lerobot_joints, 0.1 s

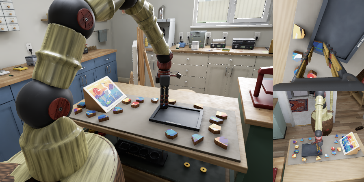R joints 29 31 27 78 0 44 -125, 599 -319 905, 1 0 -100, -100 -9 0, 40. Torso joints 244. Base. Camera -326 -277 1359, 92 11 -38, 11 -99 -3
{"j1.pos": 29.4, "j2.pos": 30.9, "j3.pos": 26.8, "j4.pos": 77.9, "j5.pos": 0.1, "j6.pos": 43.8, "j7.pos": -124.6, "grip.pos": 30, "t1.pos": 244.2, "forward.pos": 0.0, "left.pos": 0.0, "turn_left.pos": 0.0}

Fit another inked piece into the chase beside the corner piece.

{"j1.pos": 29.4, "j2.pos": 30.6, "j3.pos": 26.6, "j4.pos": 77.9, "j5.pos": 0.1, "j6.pos": 44.4, "j7.pos": -124.6, "grip.pos": 34, "t1.pos": 244.2, "forward.pos": 0.0, "left.pos": -0.2, "turn_left.pos": 0.0}
